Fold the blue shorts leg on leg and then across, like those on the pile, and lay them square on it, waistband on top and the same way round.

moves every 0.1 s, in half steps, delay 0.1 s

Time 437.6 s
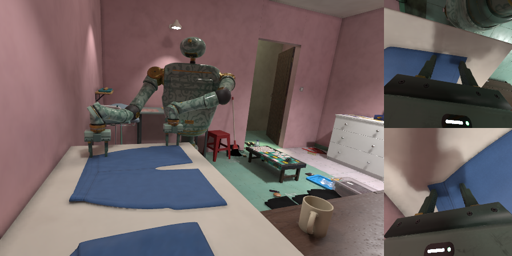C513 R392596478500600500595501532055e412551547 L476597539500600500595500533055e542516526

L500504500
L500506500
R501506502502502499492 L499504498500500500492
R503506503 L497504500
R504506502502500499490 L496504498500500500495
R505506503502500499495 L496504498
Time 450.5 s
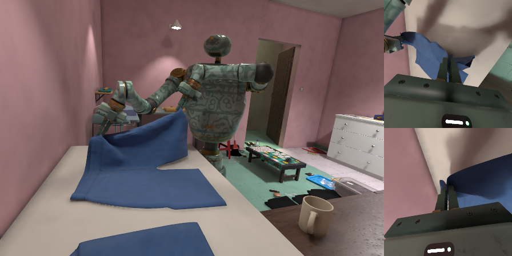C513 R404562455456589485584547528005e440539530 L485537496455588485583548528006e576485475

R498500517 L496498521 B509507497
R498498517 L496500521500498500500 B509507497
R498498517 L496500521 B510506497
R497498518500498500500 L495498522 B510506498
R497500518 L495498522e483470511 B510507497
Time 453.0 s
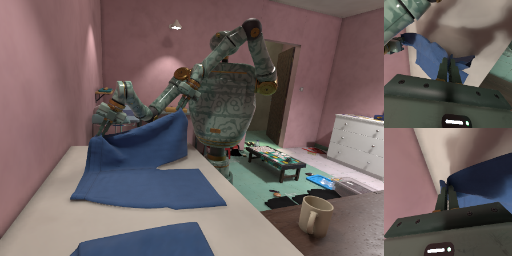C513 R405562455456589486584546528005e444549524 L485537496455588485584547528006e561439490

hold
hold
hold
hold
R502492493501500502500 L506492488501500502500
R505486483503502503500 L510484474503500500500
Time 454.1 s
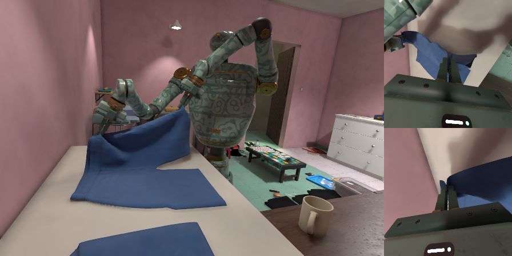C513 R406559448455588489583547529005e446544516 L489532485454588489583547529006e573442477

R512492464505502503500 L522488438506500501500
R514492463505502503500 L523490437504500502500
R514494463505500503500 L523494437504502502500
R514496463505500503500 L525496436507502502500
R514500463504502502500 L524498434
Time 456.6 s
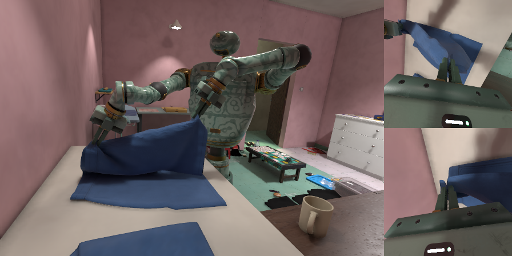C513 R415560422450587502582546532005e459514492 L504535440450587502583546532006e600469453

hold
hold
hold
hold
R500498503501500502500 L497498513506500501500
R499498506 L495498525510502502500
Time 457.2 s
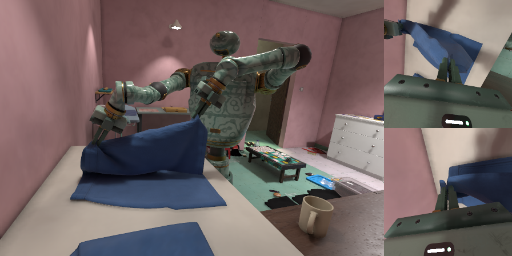C513 R415560423450587503582546533005e459514492 L503535441450587504582546533006e600470453

R499498508 L491498530511504504500
R499498508503500500500 L491498530511504504500
R499498508 L491498530511502501500
R501496507 L493498532511502501500
R499500508 L493498532511504504500
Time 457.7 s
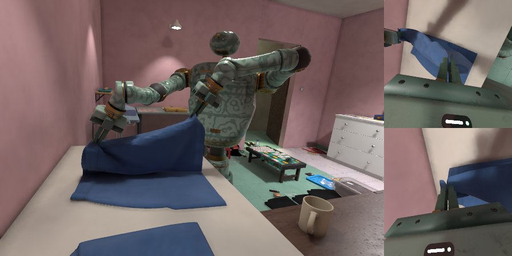C513 R415560424450586504582546533005e458516493 L501535449448585514582544536006e599472452

R498498507501500502500 L491498530511504504500
R498498507 L493498529511502504500
R498498507503502500500 L493498529513502503500
R498498510 L491498530513504503500
R499496508501500502500 L492500528510504502500
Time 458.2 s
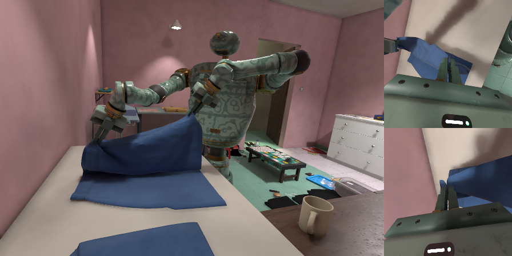C513 R414560426450586506583546533005e457518494 L499535457447581525582543538006e599475451

L495500519
L499500508
L501500502
L502502499
hold
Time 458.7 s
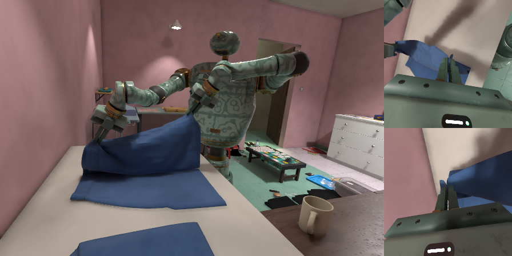C513 R414560427449586506582546533005e457519494 L498535459446580527582542538006e598476451

hold
hold
R500500500 L498504510503500500500
R502502499 L495508519504502502500
R502502499 L495510522504502502500
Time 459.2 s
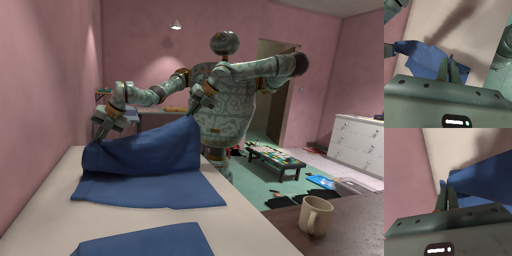C513 R414560426449586506582546533005e457518494 L497536461446579528582542539006e598477451

R500502500 L495512519504500502500
R500502500 L498518510506500501500
R502502499 L502526499506502501500
R502504499 L504528492507502502500
R502504499 L505528491507502502500e502526496
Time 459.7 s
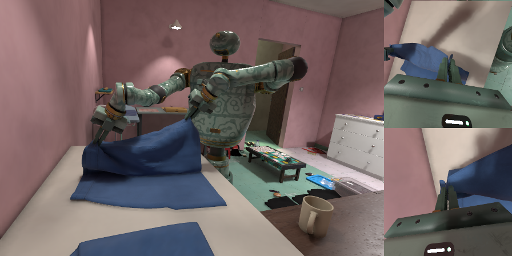C513 R415561426449586506582546533005e458518493 L497542462445577533582541540006e598483450

R502502499 L507524484506502501500
R502500499 L510520474507502499500
R500502500 L512520467507502499500
R500504497 L512520467506502501500e505540496
L512518470506502501500e506546498
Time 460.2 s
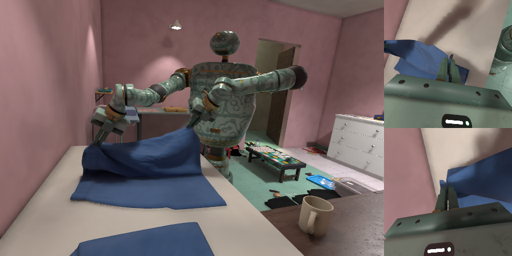C513 R415563425450586506582546533005e458517493 L499548455446575539583539541006e598491449

R502500499 L512518470507502499500e503548500
R500500500 L513518469507502499500e498544501
R500504500 L512520470507502499500e497544503
L510518468506502501500e493542504
R502502499 L510516471504502499500e491536505
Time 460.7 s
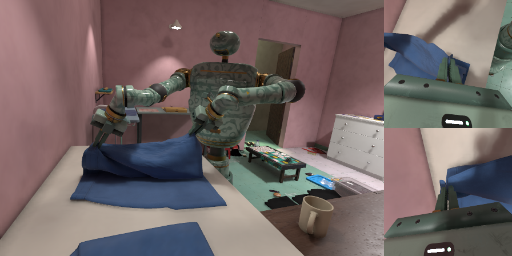C513 R415564425449586506582546534005e459516492 L502554446447572545584536541006e598504449

R500500500499500498500 L507510484
L503504495502500499500
hold
hold
hold
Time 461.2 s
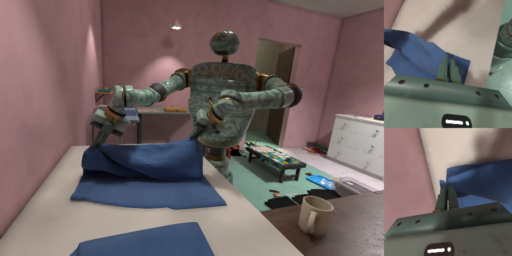C513 R415564425450587506583545533005e459515492 L503555444448572546584535541006e597506450

hold
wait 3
R500498503 L500498503 B501500500
R499498506 L499498506 B502501500
R499500508 L498500507 B502502500
R499500508 L499500508 B503502500
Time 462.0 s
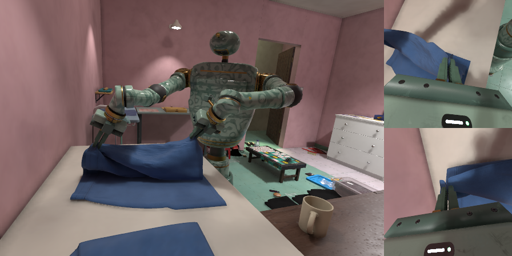C513 R415564425450587506583545533005e458518493 L503555444448572546584535541006e597506449

R499498511 L499498511 B504502501
R494498512 L496498511 B505503501
R494500515 L496500514 B506504501
R495498517 L495500517 B506504501
R497498518 L495498517 B507504501
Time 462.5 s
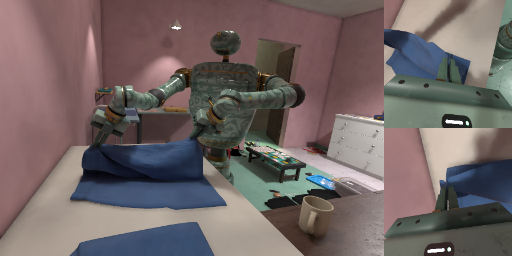C513 R415564425450587505583545534005e456524493 L503555444448572546584535542006e598506446

R494498521 L494498521 B508505501
R493500523 L494500521 B509505501
R493500523 L494500521 B509505501
R492500525 L493498523 B510506501
R492498528 L493498526500502500500 B510507501
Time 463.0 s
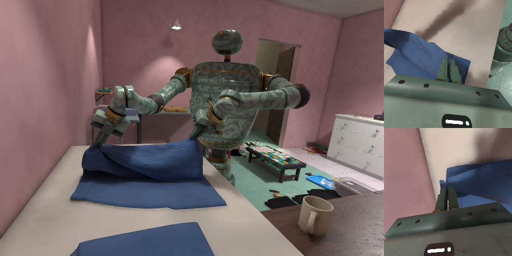C513 R415564425450586505582546534005e455531492 L503555444448572546584535542006e600506441

R494498528500502500500e486522521 L493498526 B511507501
R493498529 L493498529 B511507501
R488500530 L490498529 B512507502
R490500532 L491500530 B513507502
R491498533 L491498530 B513508502
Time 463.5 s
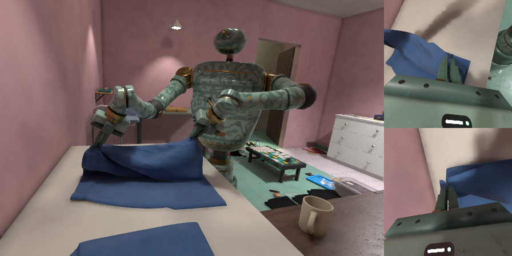C513 R415564425450587505583546533005e454537490 L503555444448572546584535542006e602506434

R489500534 L490498532 B513508501
R491498536501502502500 L489498534 B513508501
R488498536 L489500534500502500500 B514509502
R488500536 L489500534 B514509502
R491500536 L491498533 B515509502
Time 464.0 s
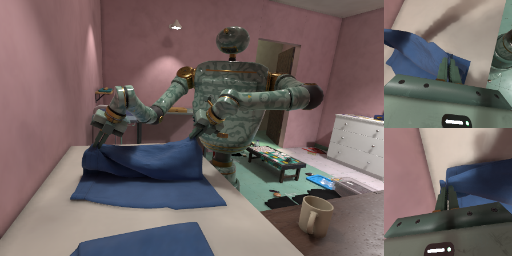C513 R415564425450586506582546533005e456544488 L503555444448572546584535541006e603505426

R489498537 L489498534 B515509502
R488498539 L488498536 B515509502
R488500539 L491500536500502500500 B515509501
R489500537500502500500 L491500536 B515509501
R489498537 L488500536 B515509502
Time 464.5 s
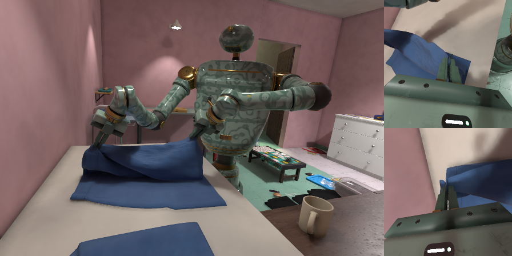C513 R415564425450586505582546533005e459550484 L503555444448572546584534541006e603505417

R489498537 L488498536 B514509502
R488498539e496514524 L489498534 B514509502
R488498539e496512524 L491498536 B515509502
R488500536e499514521 L489498534 B515509502
R488500533e500514518 L490500532 B514509502
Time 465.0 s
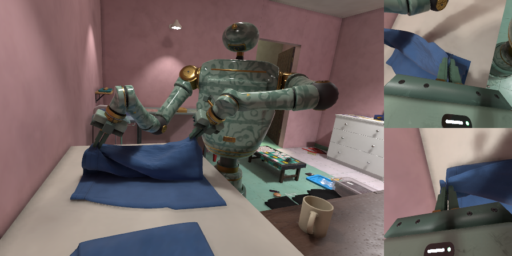C513 R415564425450586505582546534005e462554481 L503555444448572546584535542006e603503409

R489498534500502500500e501512520 L490500532500502500500 B514508502
R491498536 L489498534 B514508501
R489500534 L489498534 B513508501
R490500532 L491500530 B512508502
R491496530 L493498529 B512508502
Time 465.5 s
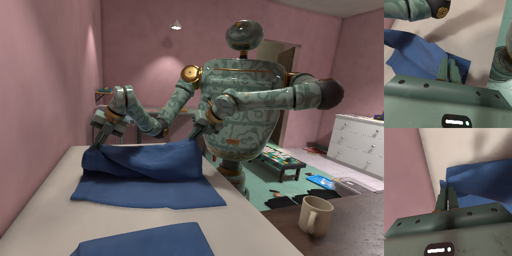C513 R415564425450587505583546533005e465557478 L503555444448572546584534542006e601502402

R491498530 L493498529 B512507501
R492500528 L493498526 B512507501
R490500529501502502500 L490500526e484488503 B511507502
R493498526 L492500525e484488503 B510506501
R495496525 L495498522498502501500 B509505501
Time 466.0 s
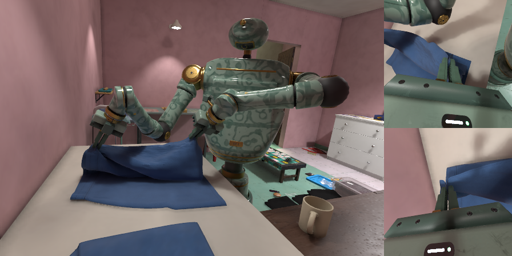C513 R415564425450586506582546533005e468560474 L503555444448572546584535542006e599499396

R493498523 L495498522 B509505501
R492500522 L494500521 B508505501
R494498518 L494500518 B508505501
R495498517 L495498517 B507505501
R495498517 L496498514 B506504501
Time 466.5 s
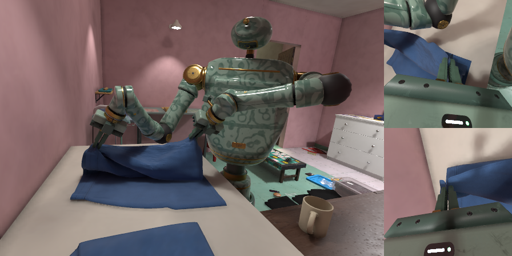C513 R415564425450586506582546534005e469561472 L503555444448572546584535541006e597498392

R496500514 L497498513 B505503501
R497500513 L497498513 B504502500
R498498510 L498500510 B504502500
R498498507 L499500508 B503502500
R499498506 L499498506 B502502501
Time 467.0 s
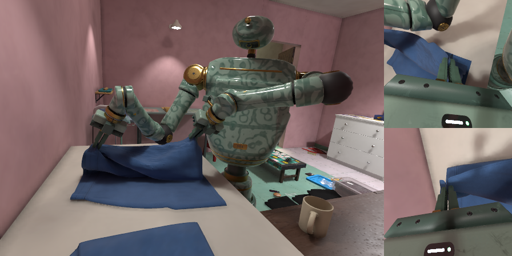C513 R415564425450586506582546534005e470562471 L503555444447572546584535542006e596497390

R499498506
hold
hold
hold
hold
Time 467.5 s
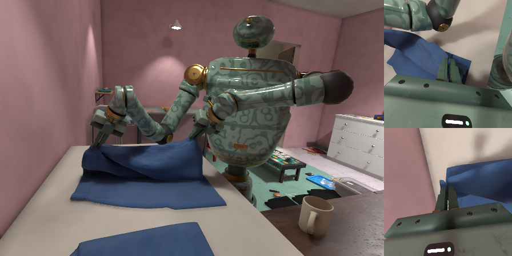C513 R415564425450586506582546534005e470562471 L503555444447572546584535542006e596497390

hold
hold
R502506493506502501500 L504508489503502500500
R506512488513504503500e519498469 L509518477507502499500
R509512482515504503500 L513522469510502500500
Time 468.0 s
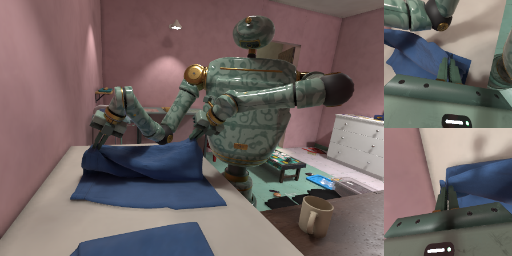C513 R415565424449586510583545535005e472562468 L504557441448571548584534542006e599501390

R508512481515504503500 L512522470510504500500
R506512485515504503500 L510522471509504498500
R506514485514504501500 L510522474507502499500
R507514484514502501500 L511522473507502499500
R507512484515502503500 L513522471509504498500
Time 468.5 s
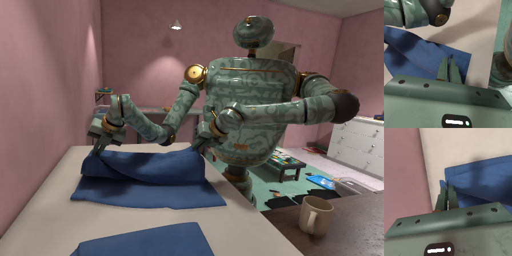C513 R417569419449582524583541538005e474560462 L507563433450567555586530542006e604512390

R507512484515504503500 L512522470509504498500
R506512482516504500500 L510522471507502499500
R505514483516504500500e513486469 L510522471507502499500
R506514485514504501500 L510522471509502498500
R507514487513502503500 L511522473509502498500
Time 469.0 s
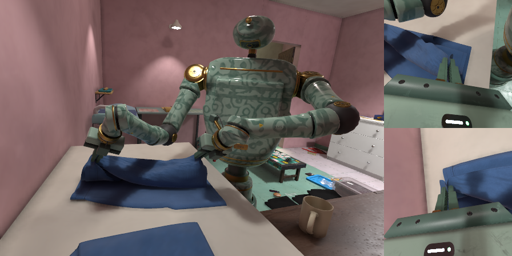C513 R419573414449577538585536540004e476556454 L509569425452563562587525542006e607519392

R506516488511502501500 L511522473507502499500
R502518490513504500500 L510524471506502498500
R504518492513504500500e505486478 L510526471506504498500
R505518491511502501500e508488478 L510524471506504498500
R504516489511502501500e504486479 L511522473506502498500e490522510
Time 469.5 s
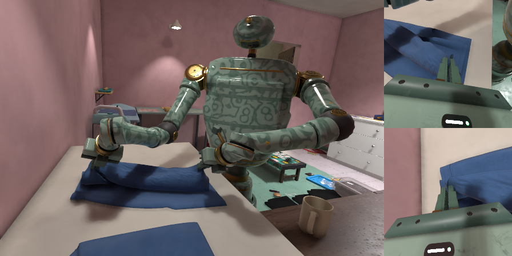C513 R420578411450572549586532541004e477553449 L512576417455559567589521541006e606525394

R504518489511502501500e499482477 L510522474505502496500e491528515
R504518489510502500500e499480477 L511526473505502496500e485530517
R505518491510502500500e498478476 L510526471506502498500e484528518
R505516491511502501500e494474474 L511524473506502498500e480526516
R504518489513502500500e492468471 L511524473505502496500e474522519
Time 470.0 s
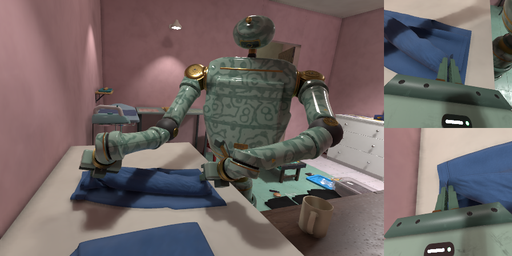C513 R421583408451565558587528542004e477547443 L515583409458556571590517540006e602532398

R502516493510504500500e492466471 L510524474505502496500e470516517
R502510496506502501500e493478482 L506514485e479508509
Re498494494 L502504496e494502502
L500498500500500500500e497500500
hold
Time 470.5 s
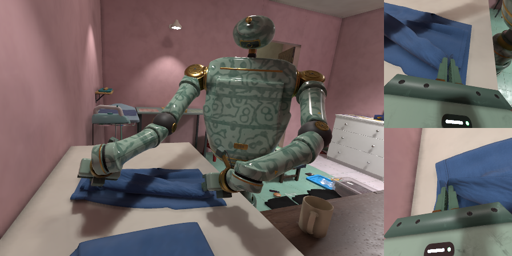C513 R421586407452562562587526542004e476542439 L516586406459555573591515539006e598534401

R500500503502500499500
hold
R500498500 L503500500
hold
hold
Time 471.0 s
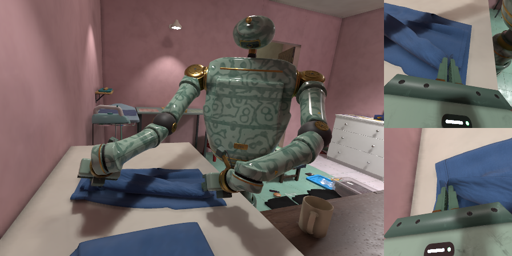C513 R421586406452562562587525542004e476542438 L516586405459555573591515539006e598534401

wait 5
R502500496497500500500 L503500497
R504502489496498501500 L505502493498500501500
R504502486496498501500 L506504492e499508506
R506502488494498499500 L506504492e498510507
R506502488493498501500 L505504493
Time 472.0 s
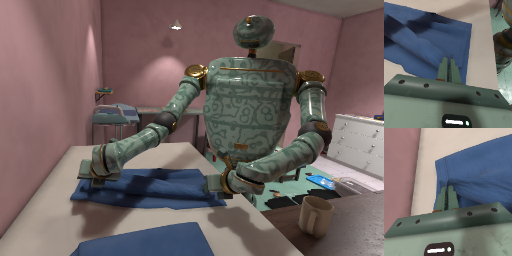C513 R422586404452564560587527542004e476541438 L517587404459555572591516539006e598536402

R506502488494496502500 L506504492498500501500
R504502486496498501500 L505502491
R504502486494498499510 L506502492500500503504
R501500492496498501505 L506502495
R497502497 L506502498500500500508
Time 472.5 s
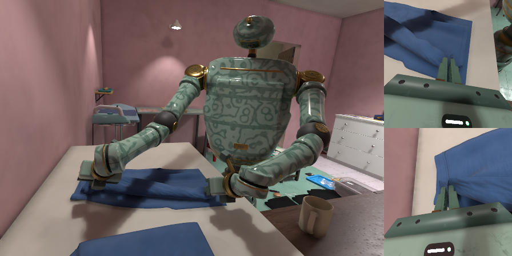C513 R423587400450567556586530542015e476541437 L518588402458555572590517539009e598536402

R497500500497500500500 L506500501
R497498497497500500515 L506498501499500498508
L506500501
R497500500498500501524 L504498499500500500508
R496500498497498500500 L506500501
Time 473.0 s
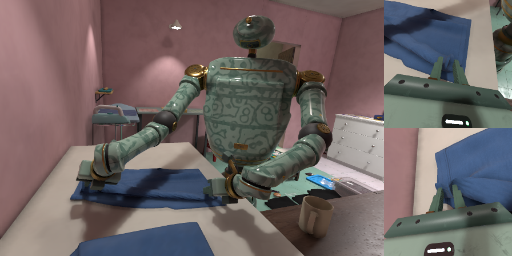C513 R422587400450567555586530542033e476540437 L519588401458556572590517539033e599536402

R497500497497498500508 L506500501500500500509
R499500498 L507500499
R499500498498500501509 L507498499500500500508
R499498498 L506498501
R499498498 L503500500
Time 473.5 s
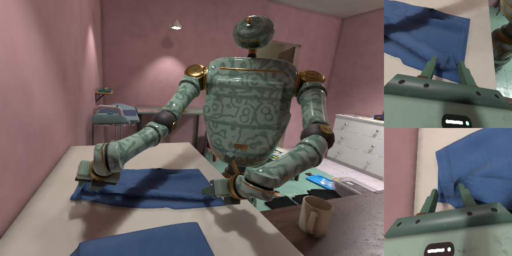C513 R422588399449568553585532542050e475540437 L521588401458555572590517539050e601536401

R497498500 L503500500
hold
hold
hold
R506482501493498498503 L497484497493498498503
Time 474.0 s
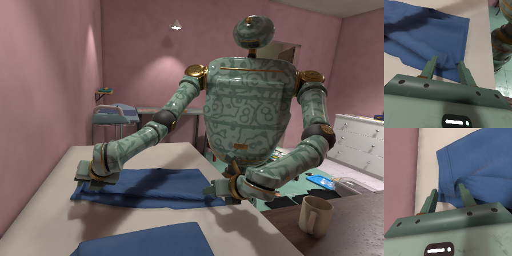C513 R421587399449568553585532542050e475539437 L521588401458555572590517539050e601536401

R510466502488498494506 L493468495486498496506
R512460506487498493500 L496460495483498495500
R509460505489498493503 L496460495485498494504
R508460504489498493500 L494460492485498494500
R509462505489498493506 L492462496485498494506
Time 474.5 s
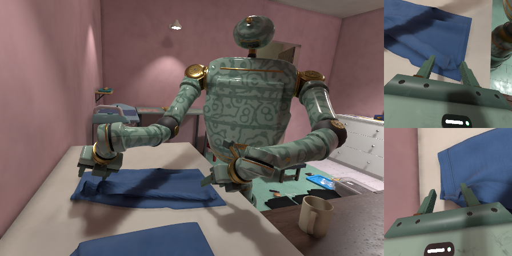C513 R424578399452576543586531540059e479547441 L520579399460567563590518539060e606531396

R508472516486500489500 L489474506483498495500
R507484528485500484506 L484484515482498494505
R505492535485500481500e528520508 L481490521480498491500
R505494535484500480506e533514502 L481490521480498491506
R507494533484500480500e532510498 L481492521481498492500
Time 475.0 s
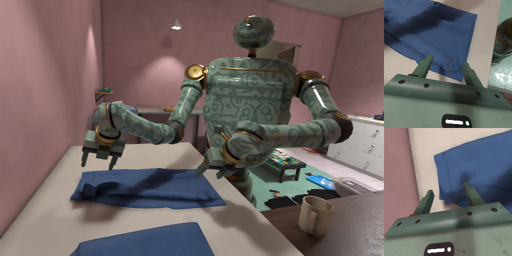C513 R425573406464588531590524536077e485552444 L516574403464579550591518537077e606525394

R507492533485500481505e529504494 L482490520481498492506
R505492535485502481500e528500490 L482490520480498491500
R505490535485502481506e525494487 L480490519478498492505
R507492533485500481500e523490484 L480492519481498492500
R507492533484500480506e522484479 L481490521481498492506
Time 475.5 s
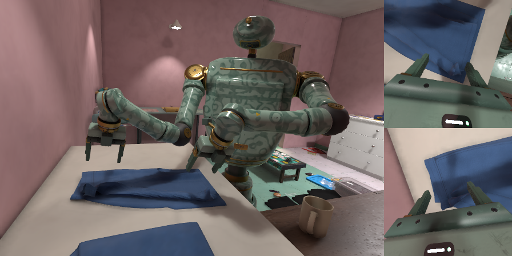C513 R427571415481597516593513533088e492551441 L510572408470589533592518536088e600518393

R507492533484500480500e518478475 L482490520480498491500
R505490535483500483506e513474474 L481490521480500491506
R505492535485500481500e507470471 L481490521481500492500
R505494532485500481500e502468470 L482490520481498492500
R505496519491500489500 L490494510
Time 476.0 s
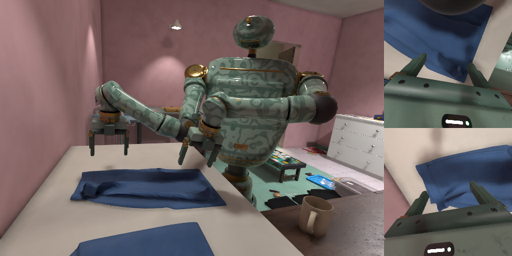C513 R428570424499600500595501532100e495544434 L506570413477596516593517533100e590511394

R502496506
R501498502 L503500500500500500500
hold
hold
R497496500498502501500
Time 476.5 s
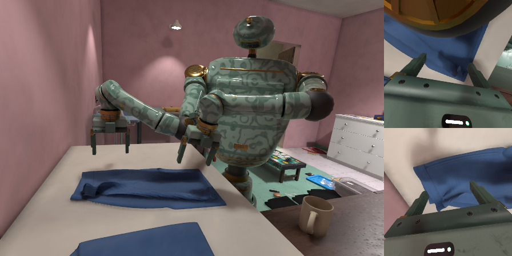C513 R429570425500600499595500533100e495543433 L505570414477596514593517533100e589510395

R489488499498506507500
R476476496499510514500
R467466494496514521500e481516518
R460454489493516529500e475524526
R459444482489518534500e473526530
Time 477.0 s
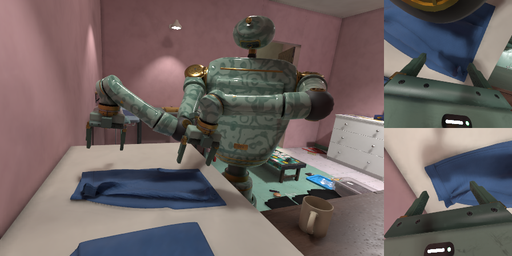C513 R422562424484599497596516522100e491546436 L505570414477596514593517533100e589510395

R464436472486518537500e468526534
R475432463483514537500e463528540
R490434454482510538500e461530547
R509440441478504536500e459530554
R529450425473496533500e448528560
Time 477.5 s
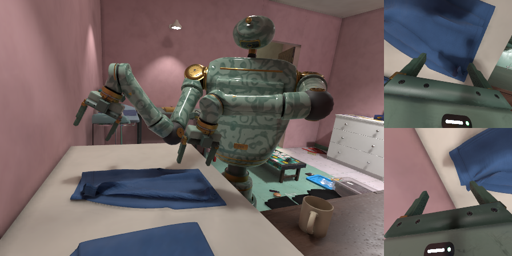C513 R417545412451586486586551506100e482553447 L505570414477596514593517533100e589510395

R546466411468486521500e429518568
R558488406468476505500e409500572
R566514420474474490500e400482574 L498498501
R575544449485476476500e401470575
R579572482499482464500e407460573
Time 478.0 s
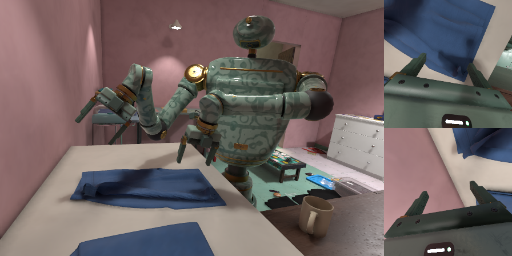C513 R433545391453578459584554508100e459552465 L505569414477596514593517533100e589510395

R576590518511490457500e416454571
R568596548523500455500e426448568
R557594573530510458500e437446562
R544584585532518461500e447448556
R535572587533522465500e457450548
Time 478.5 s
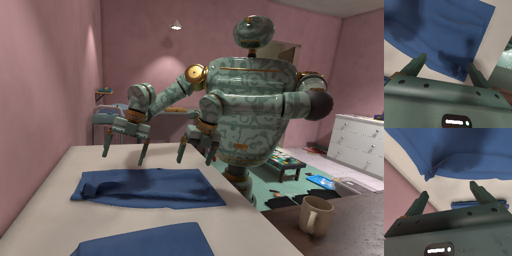C513 R449569404484596478598518511100e441539483 L505570414477596514593517533100e589510395

R526554582531522472500e466454538
R518538573526520479500e476464530
R513524554519516485500e484474521
R507512531512510493500e490484510
R502504512
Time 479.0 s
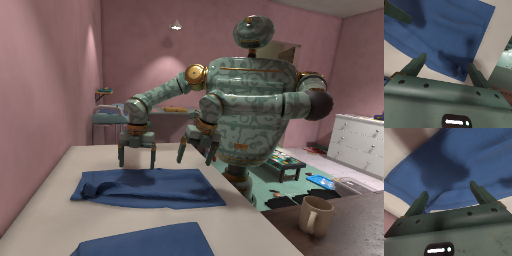C513 R454579420499600499600501497100e435531490 L505569414477596514593517533100e589510395

R500500503502502499500
hold
hold
R502514499
R502532499
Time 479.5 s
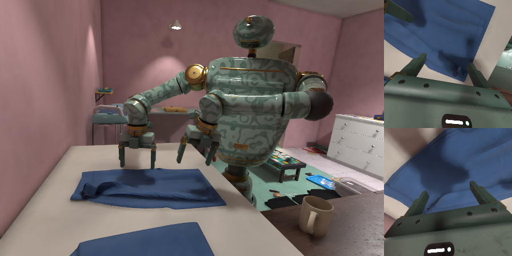C513 R454581420500600500600500496100e435531490 L505569414477596514593517533100e589510395

R503540500
R502540499
R502538499
R502534499
R503522500
